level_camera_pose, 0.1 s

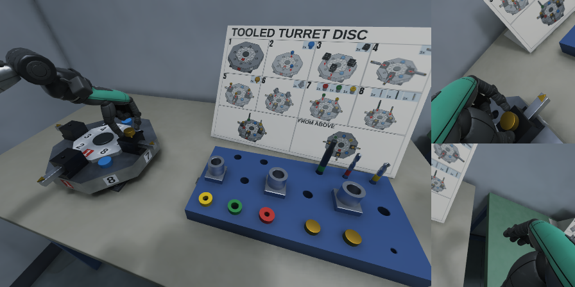R 472 77 85, -1 100 0, 67 0 74, 96, tips 15 -12 123, 21 106 124, 4 106 125, -13 107 122, -28 104 102. L -253 281 407, 0 100 1, -54 1 -84, 16, tips 11 -25 125, 21 -68 126, 6 -45 69, -10 -42 62, -21 -40 57. Base. Head 17 32. Camera 383, -3 65 76, 100 5 0
R618519271499600500567500574096t500500500i500500500m500500500r500500500l500500500 L437570352500600501446501416016t500500500i500500500m500500500r500500500l500500500 B500500500 E500500

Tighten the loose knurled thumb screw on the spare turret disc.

L437570352500600501446501416013t507496499i494505499
